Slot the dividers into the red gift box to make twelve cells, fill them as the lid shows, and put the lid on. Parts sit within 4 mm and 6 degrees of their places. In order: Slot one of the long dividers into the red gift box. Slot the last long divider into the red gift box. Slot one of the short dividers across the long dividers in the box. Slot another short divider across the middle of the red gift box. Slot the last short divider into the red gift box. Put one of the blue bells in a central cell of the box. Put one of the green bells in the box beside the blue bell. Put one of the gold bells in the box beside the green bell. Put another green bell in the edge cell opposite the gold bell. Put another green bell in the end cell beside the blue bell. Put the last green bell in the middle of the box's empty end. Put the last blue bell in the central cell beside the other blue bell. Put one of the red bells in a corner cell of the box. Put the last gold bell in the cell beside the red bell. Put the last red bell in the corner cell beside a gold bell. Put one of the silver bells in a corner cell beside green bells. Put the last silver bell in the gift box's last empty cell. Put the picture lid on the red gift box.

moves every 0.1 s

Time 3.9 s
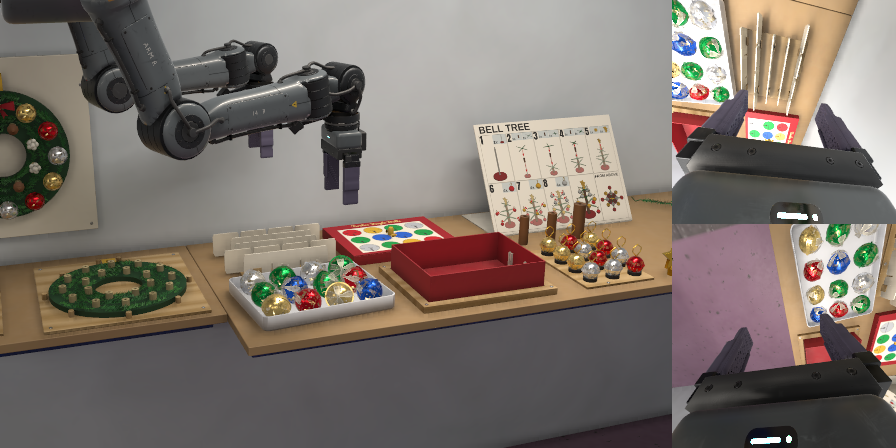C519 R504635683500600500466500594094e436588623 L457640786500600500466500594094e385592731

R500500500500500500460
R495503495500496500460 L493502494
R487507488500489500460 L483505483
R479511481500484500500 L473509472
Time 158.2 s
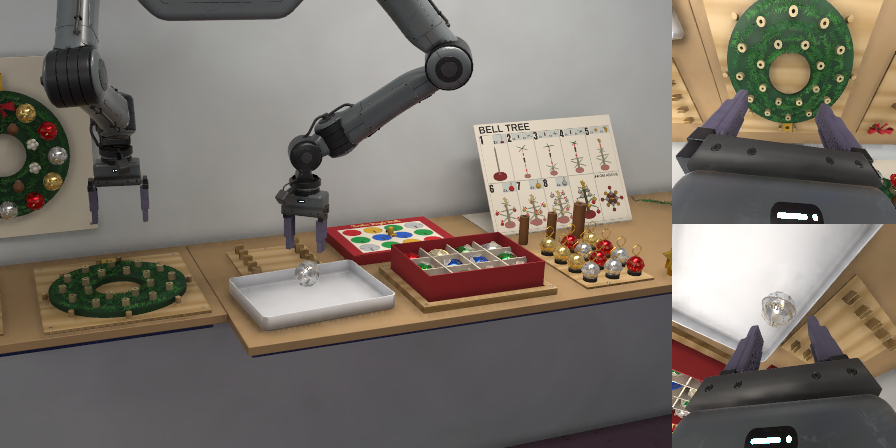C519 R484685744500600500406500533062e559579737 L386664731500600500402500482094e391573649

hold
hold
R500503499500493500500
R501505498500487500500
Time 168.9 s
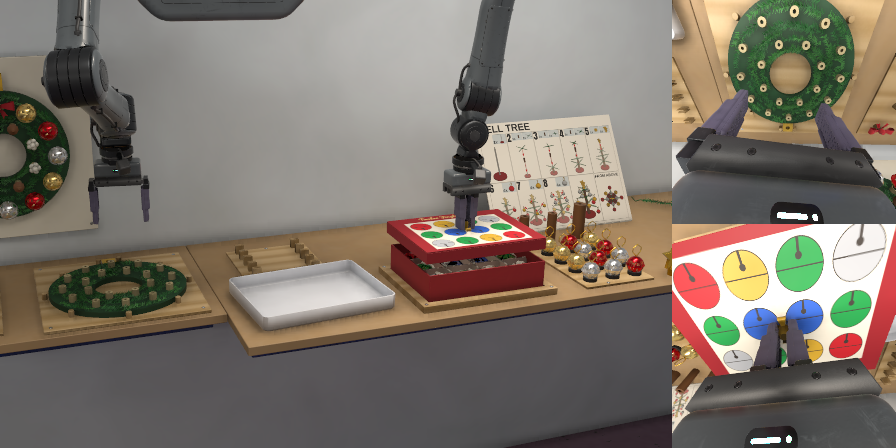C519 R574675750500600500406500466014e586530748 L386664731500600500402500482094e391573649

R502516494
R501513499
R500511501
R500509501
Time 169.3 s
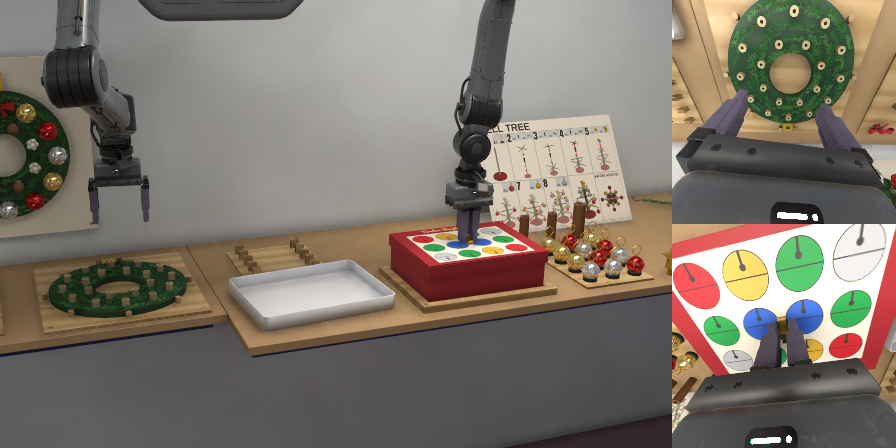C519 R575681749500600500406500466014e585536747 L386664731500600500402500482094e391573649

R500506500
hold
hold
R499499500
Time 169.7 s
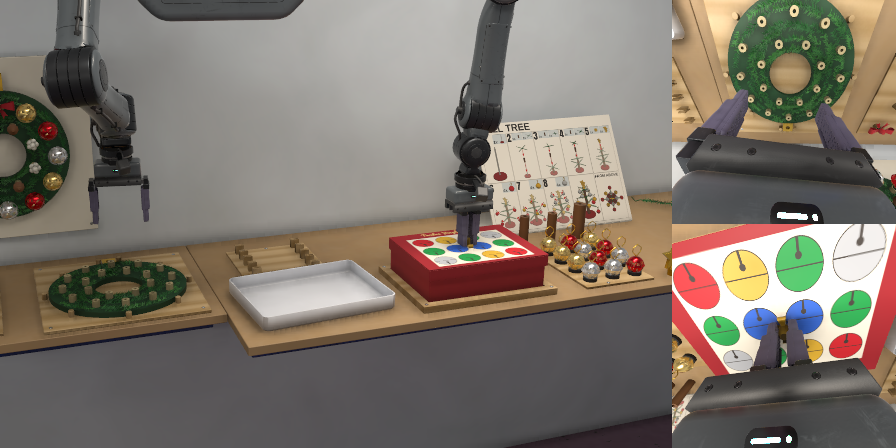C519 R575683749500600500406500466014e585538747 L386664731500600500402500482094e391573649

R499500500
R500503500
R500507500
R500508500
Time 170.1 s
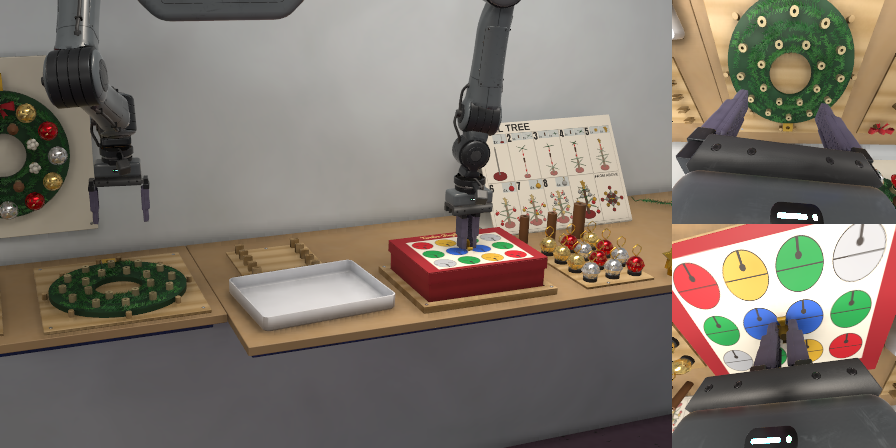C519 R574685749500600500406500466014e584539747 L386664731500600500402500482094e391573649

R500507500500500500531
R500504500
hold
hold
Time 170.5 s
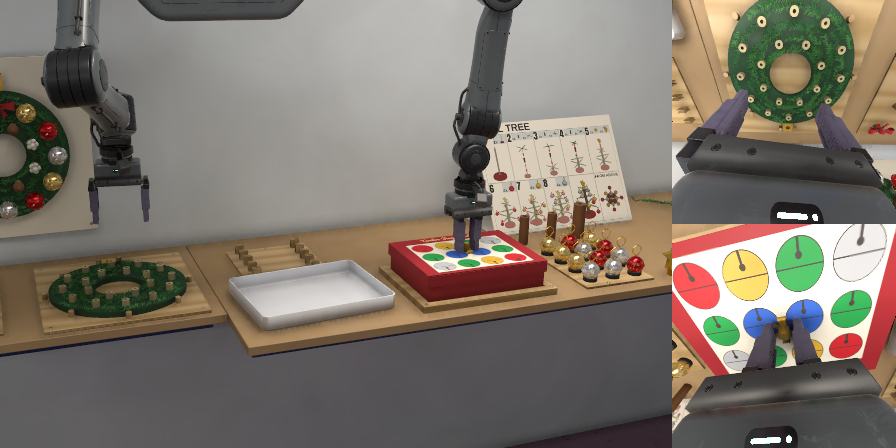C519 R574686749500600500406500466034e584541746 L386664731500600500402500482094e391573649

hold
hold
hold
hold
R501486500500500500540
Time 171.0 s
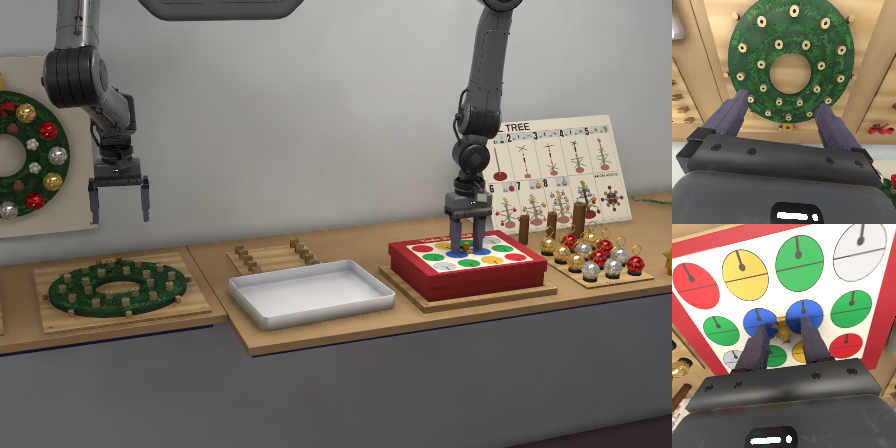C519 R574686749500600500406500466045e584541746 L386664731500600500402500482094e391573649

R501470500500500500540
R501458501500500500540
R500452500500500500540
R500454500500500500540
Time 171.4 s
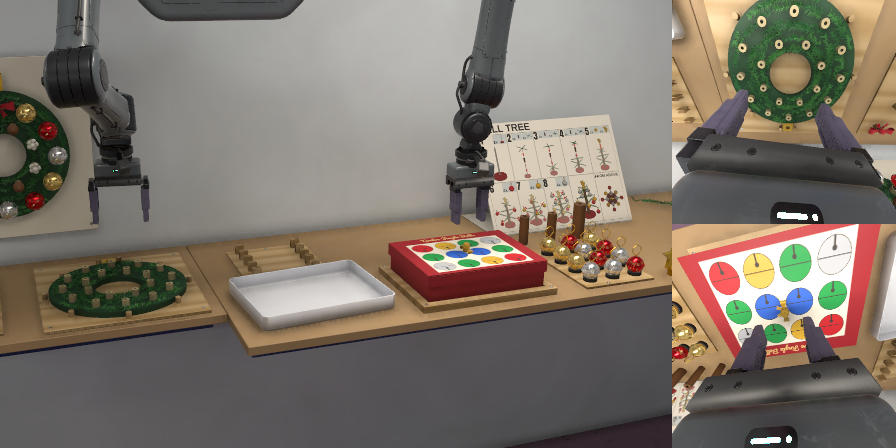C519 R575667749501600500406501466059e587524749 L386664732500600500402500482094e391573649

R500463500500500500540
R499479500500500501528
R499493499
hold
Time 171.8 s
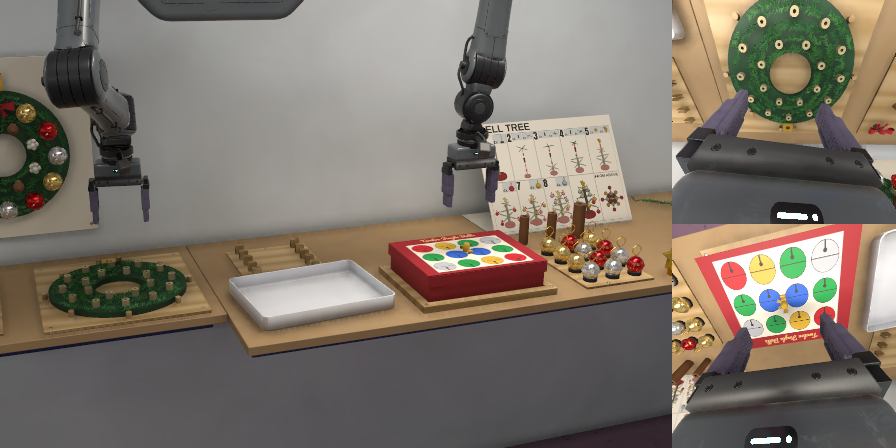C519 R574659749500600500406500466094e587514751 L386664731500600500402500482094e391573649

hold
hold
hold
hold
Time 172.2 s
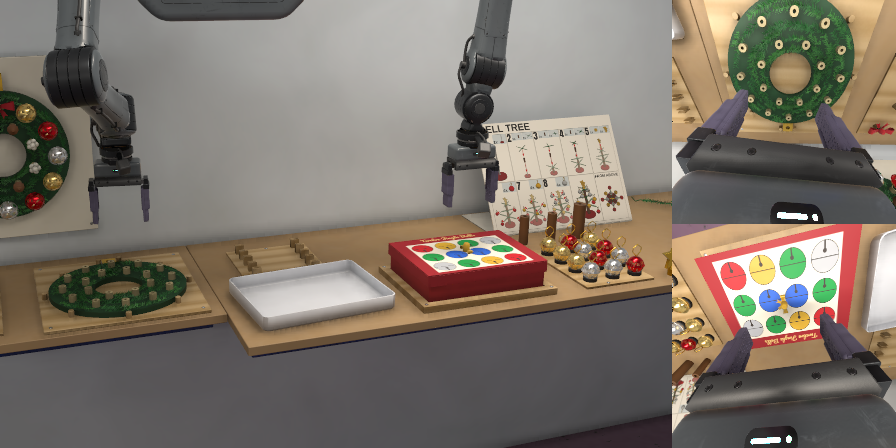C519 R575659749500600500406500466094e587514751 L386664731500600500402500482094e391573649

hold
hold
hold
hold
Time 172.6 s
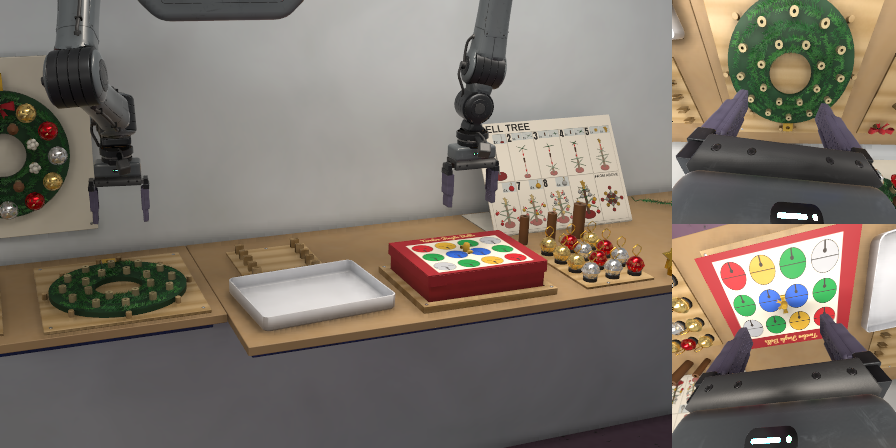C519 R575659749500600500406500466094e587514751 L386664731500600500402500482094e391573649

done
